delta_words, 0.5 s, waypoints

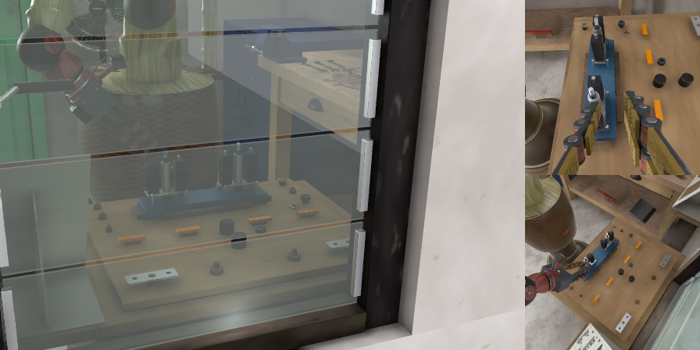R -216 427 1316, 61 74 28, 41 1 -91, 31. Base. Camera 596, 1 34 94, 100 -2 0

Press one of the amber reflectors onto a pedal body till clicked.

R right 66 down 72 near 55 tipnear 14 cw 1 tipleft 30 close 6 B500500500
